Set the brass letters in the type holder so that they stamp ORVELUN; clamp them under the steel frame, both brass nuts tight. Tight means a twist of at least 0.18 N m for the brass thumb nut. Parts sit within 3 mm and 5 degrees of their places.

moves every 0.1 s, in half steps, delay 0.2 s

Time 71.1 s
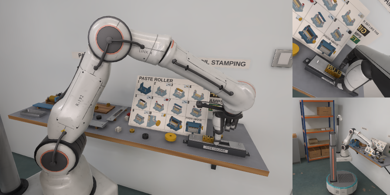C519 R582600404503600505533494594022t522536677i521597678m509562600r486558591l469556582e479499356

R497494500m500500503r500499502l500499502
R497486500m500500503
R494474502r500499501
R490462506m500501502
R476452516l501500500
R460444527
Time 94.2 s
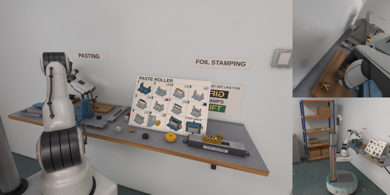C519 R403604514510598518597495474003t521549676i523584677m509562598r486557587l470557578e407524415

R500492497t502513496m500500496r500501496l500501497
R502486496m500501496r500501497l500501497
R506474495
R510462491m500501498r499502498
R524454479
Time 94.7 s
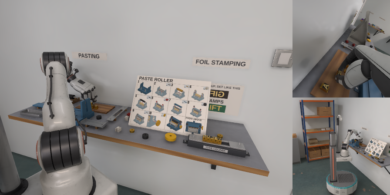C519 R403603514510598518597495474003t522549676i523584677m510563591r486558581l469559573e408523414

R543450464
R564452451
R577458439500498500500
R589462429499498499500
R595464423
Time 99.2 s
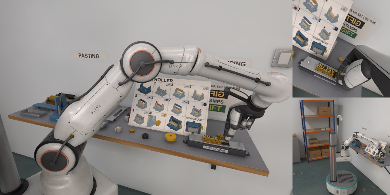C519 R592596401479598500533507594003t522549676i523584677m510564589r485560580l469559572e497512358

hold
hold
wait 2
R496496501
R494496502
hold
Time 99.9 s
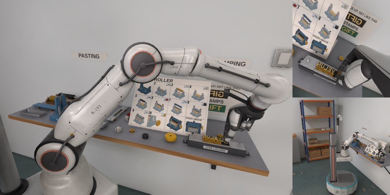C519 R592597401479598499533509594003t522549676i523584677m510564589r485560580l469559572e498513358

hold
hold
R496500498
R496504498501504499500
R494508500501506499500
R494508500
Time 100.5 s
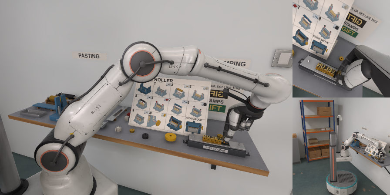C519 R591597401479598499534508594003t522549676i523584677m510564589r485560580l469559572e497512358

R494508500
R498504504
R498500507501500499500
R497500503510500496500
R493500495517500493500
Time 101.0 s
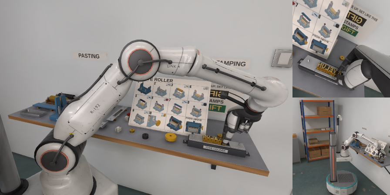C519 R591599402480598500536508593003t522549676i523584677m510564589r485560580l469559572e496511358

R492500494519500494500
R490500495514500495500
R492502497509500498500
R496502498
hold
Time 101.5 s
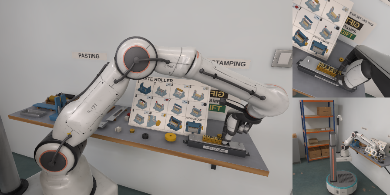C519 R590600401484598511536495593004t522549676i523584677m510564589r485560580l469559572e494509355

R497502500
hold
hold
R497498500
hold
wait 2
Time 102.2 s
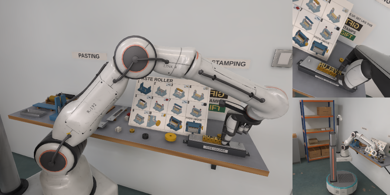C519 R590600401484598513536494593003t522549676i523584677m510564589r485560580l469559572e494509355

Rt502508498i501493498
Rt500501500i500499500
Rt500499500i500501500
Rt500498500i500501500
Rt500498500i500501500
Rt500497500i500502500
Rt500491500i499508499m500498504r501499502l500498503
Rt500488501i499509500m500499506r501499505l500497504
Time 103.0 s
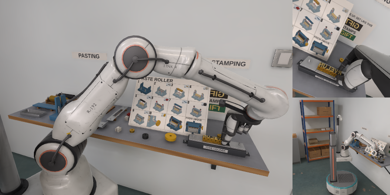C519 R590600401484598513536494593007t522547676i522586678m510564589r485560580l469559572e494509355

Rt500488501m500497508r501499505l500497507
Rt500496501i500503501m499500509r500498509l500499505
Rm499500507r499499507l501500503
Rt500502500m499502505r499499506l501500502
Rm500500503l501500502
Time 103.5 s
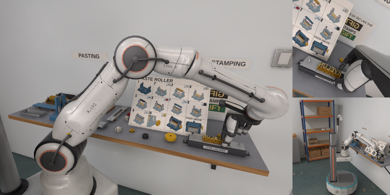C519 R589600401484598513536494593023t522534677i522596678m509561598r487558587l469556579e494509355

R497494500m500500503r500500502l501500502
R496484501r500500502l501500503
R491470502r500500501
R483460507
R466452516
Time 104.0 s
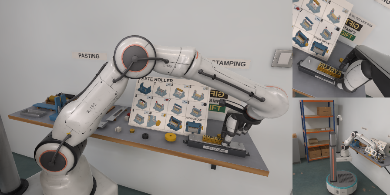C519 R589598401484598513536494593022t522536677i522597678m509561605r486557594l470556583e493508355

R446450527
R426448537
R410452543
R396456552
R392460556
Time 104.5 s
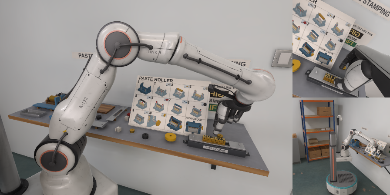C519 R576585408485598513536493593022t522536677i522597678m509561605r486557594l470556584e476498356

R392462553
R392460553
R393460555
R392462556
R392468556
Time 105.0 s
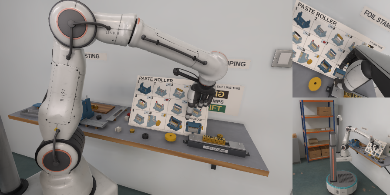C519 R550576421485598513536494593022t522536677i522597678m509561605r486557594l470556584e455491356

R389474559
R389480559
R392486559
R393490560
R390494563
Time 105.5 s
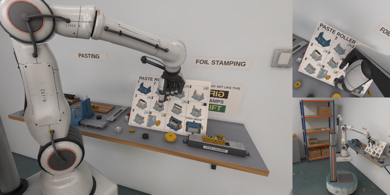C519 R520568437485598512536494593022t522536677i522597678m509561605r486557594l470556584e432490349

R390494563
R393494560
R392494562
R393500563
R396506566501498499500
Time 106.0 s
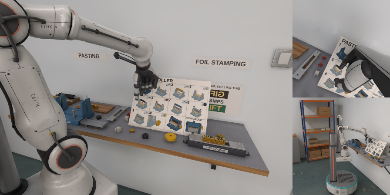C519 R490566453485598512536494593022t522536677i522597678m509561605r486557594l470556584e424492336

R400516571499498496500
R407526572499498493500
R411538577499496490500
R415548579497494487500
R413554580495494486500
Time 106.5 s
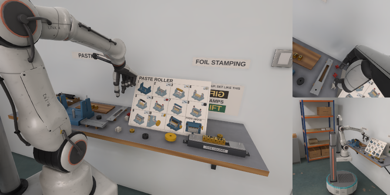C519 R462570471489599510535495594022t522536677i522597678m509561605r486557594l470556584e433491334

R415552576497494487500
R413548567498494486500
R409546560498494486500
R411542550499496487500
R418542538499496490500
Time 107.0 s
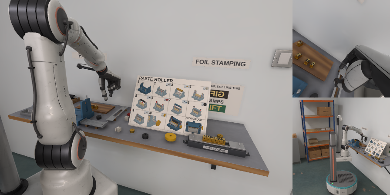C519 R438584491502600504529496596022t522536677i522597678m509561605r486557594l470556584e438489356

R433540527499496493500
R452534518499498496500
R471528512500498497500
R487520503
R497512500
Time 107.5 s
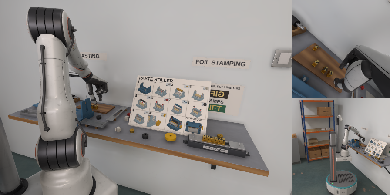C519 R419595500512599502526495597022t522536677i522597678m509561605r486557594l470556584e432492373

R501504499500500500500
hold
hold
hold
hold
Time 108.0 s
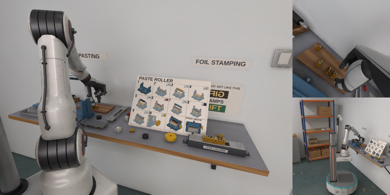C519 R417598501513599502525495597022t522536677i522597678m509561605r486557594l470556584e431493375

hold
R504500496
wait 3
R497504500501498499500
R493512501
R493520501501498501500
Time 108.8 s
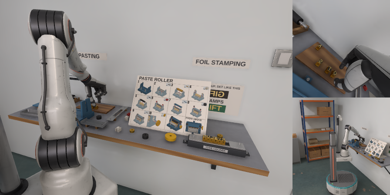C519 R417598501513599502525495597022t522536677i522597678m509561605r486557594l470556584e431493375

R494524502501498501500
R499518501
R499512499
hold
hold
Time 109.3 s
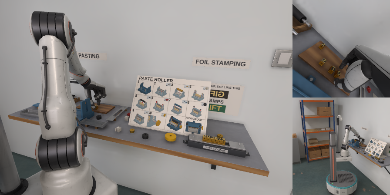C519 R416603502513599503523494597022t522536677i522597678m509561605r486557594l470556584e431493378

hold
R501498499t500506500i500494500
Rt500512500i500488500
Rt500512500i501487500
Rt499510500i500493500
Rt499504500i500495500
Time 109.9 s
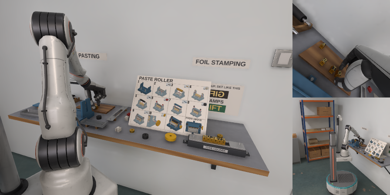C519 R416604502513599503523494597013t522542677i522591679m509561605r486557594l470556584e431494378

Rt501503498i501493498r500500499
Rt501508497i502487496m500500496r500500496l500500497
Rt501512496i502486495l501500496
Rt501515495m500500495r500500496l501501496
Ri502487495m500500495r500500496l501501496
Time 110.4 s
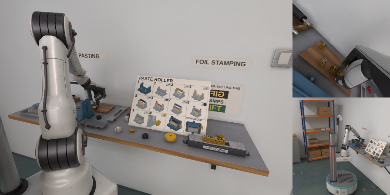C519 R416604502513599503523494597004t521547677i523583678m509562604r486557592l470556583e431494378

Rr500500496
Rm500500496r500501496l500501497
Rm500500496r500501496l500501497
R501494499
R501490499t502514496m500500496r500501496l500501497
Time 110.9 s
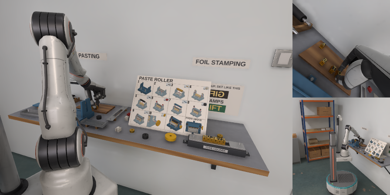C519 R416604502513599503523494597003t521548676i522582678m509562597r486557586l470557577e431494378

R503480497
R509466495m500501496r499502498l500501498
R522454491
R539446484499500501500m500501498r499502499
R562444474497502503500
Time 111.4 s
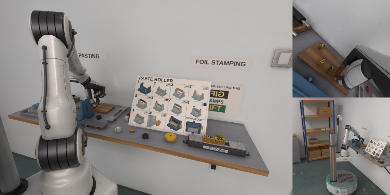C519 R416600501513599503523494597003t522548676i522582678m509563591r486558581l469559573e431493376

R583446464497504503500
R592450450497504503500
R596452439497504503500
R593452428497504503500
R585452419496504501500
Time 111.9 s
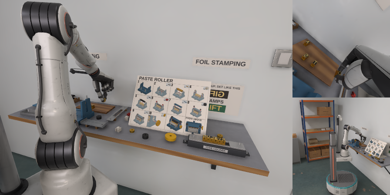C519 R434586494511599501525496597004t522548676i522582678m509564590r485560580l469559573e437490362

R583454413496504501500
R581458414496504501500
R585464419496504501500
R594470419496504501500
R602480428
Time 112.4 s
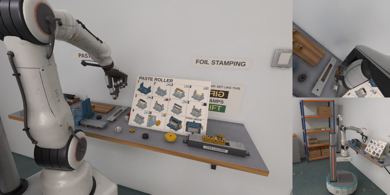C519 R458574473508600500528498596004t522548676i522582678m509564590r485560580l469559573e436490338

R609490435496502501500
R612496443494502500500
R618498443494504500500
R618500446
R621502443497502500500
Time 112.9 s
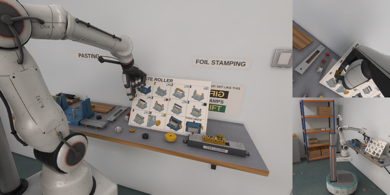C519 R488569453505600498530501595004t522548676i522582678m509564590r485560580l469559573e426492334

R619500445497502500500
R615502446497504500500
R612508446
R609514445496502498500
R607518445
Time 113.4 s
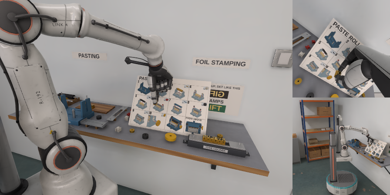C519 R517569440504600497532502595004t522548676i522582678m509564590r485560580l469559573e429490345

R599522449
R598526448
R599530446
R595530447
R596530449
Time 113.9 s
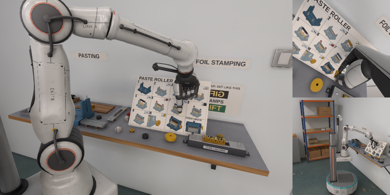C519 R546575425503600496533503594004t522548676i522582678m509564590r485560580l469559573e445490355

R596530449
R596530449
R592528450
R591528451
R581530455497500500500
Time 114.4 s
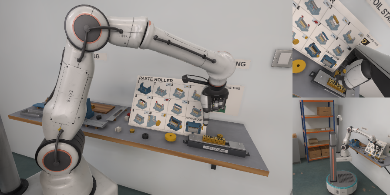C519 R573583411503600495533503594004t522548676i522582678m509564590r485560580l469559573e467494358

R567534464
R550534475496502498500
R528528486494502500500
R512520495494500500500
R503514500496500498500
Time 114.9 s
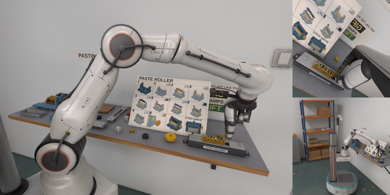C519 R594592401502600494533505594004t522548676i522582678m509564590r485560580l469559573e486504358

R499508501
R496502501499500499500
hold
R497496500
hold
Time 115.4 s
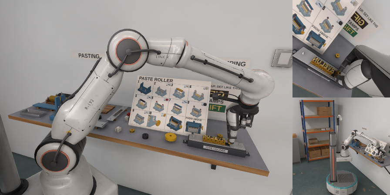C519 R596597400502600491533508594004t522548676i522582678m509564590r485560580l469559573e489505359

hold
hold
R496496501
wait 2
R497498500
hold
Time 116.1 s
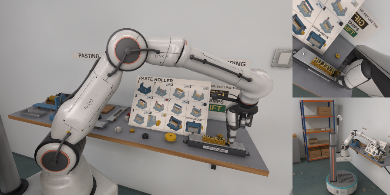C519 R595596400502600490533508594004t522548676i522582678m509564590r485560580l469559573e488505359

R497498500
R494500500501500501500
R491502502
R490502504501498501500
R491500502
R493502501
R494504500
